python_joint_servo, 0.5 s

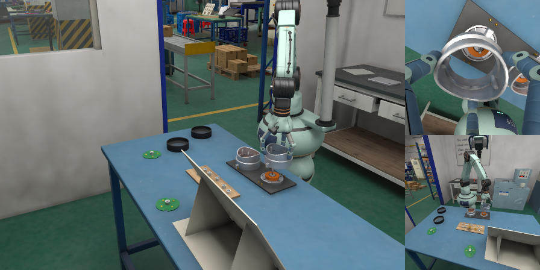R joints -48 23 113 -5 40 137, 298 335 140, 0 1 -100, 8 -100 -1, 92, tips 0 -55 146, 46 26 146, -47 27 146. Torso joints 312. Base. Camera 1154 1308 749, -43 -81 -39, -88 47 0
arm.servo_j([-0.835, 0.404, 1.972, -0.089, 0.702, 2.392])
arm.gripper.move(0.092)
arm.move_thumb(0.000, -0.055, 0.146)
arm.move_index(0.046, 0.026, 0.146)
arm.move_middle(-0.047, 0.027, 0.146)
torso.move(0.312)
base.move(0.000, 0.000, 0.000)

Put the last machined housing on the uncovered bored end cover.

arm.servo_j([-0.827, 0.320, 2.115, -0.090, 0.651, 2.473])
arm.gripper.move(0.077)
arm.move_thumb(0.000, -0.032, 0.144)
arm.move_index(0.016, 0.010, 0.139)
arm.move_middle(-0.016, 0.010, 0.140)
